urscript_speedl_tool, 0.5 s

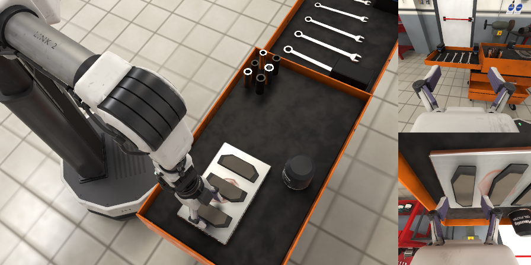R -65 937 260, 28 94 -19, 54 1 84, 70. L -159 778 1133, 89 7 -45, -45 2 -89, 96. Camera 1774, -9 88 46, 100 10 0

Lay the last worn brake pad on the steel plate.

speedl(in_tool([-0.054, 0.091, -0.179, 0.00, 0.00, 0.00]), a=5) # right
rq_move(70) # right
speedl(in_tool([0.000, 0.000, 0.000, 0.00, 0.00, 0.00]), a=5) # left
rq_move(0) # left
